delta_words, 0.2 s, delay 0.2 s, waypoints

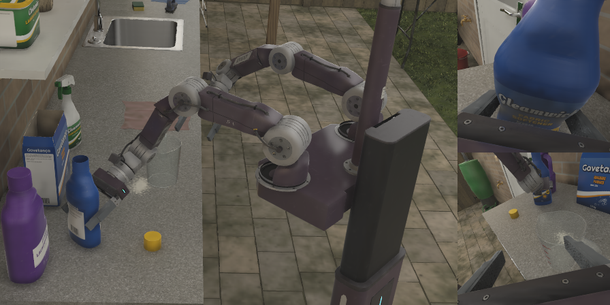R -56 923 1799, -39 52 -76, -89 0 46, 110. L -354 1008 1416, -60 47 -64, -73 0 69, 100. Camera 1095, 3 48 87, 100 -6 0

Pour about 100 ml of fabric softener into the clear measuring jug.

R left 3 away 5 L right 3 up 10 away 3 tipaway 0 close 10
